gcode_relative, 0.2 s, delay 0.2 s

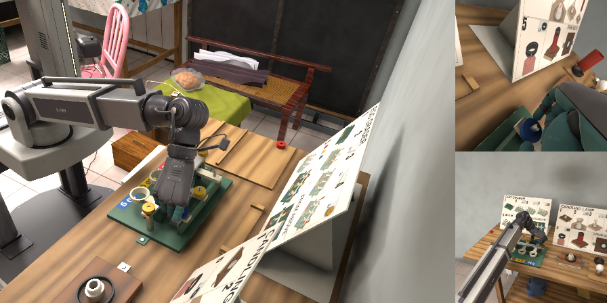R 685 -72 55, -1 6 -100, 38 -92 -6, 15, tips 17 23 104, 17 72 105, 7 35 84, -8 29 73, -18 31 65. Base. Camera 1022 -488 658, -39 69 -61, 83 55 9

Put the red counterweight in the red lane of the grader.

G91 G1 X0.5 Y2.3 Z16.5 A-1.3 B-0.3 C0.0 S18.0
M100 (thumb) -0.4 -1.2 -0.5
M100 (index) 0.1 1.0 0.0
M100 (ring) -0.6 0.4 1.6
M100 (little) -0.2 0.5 4.3
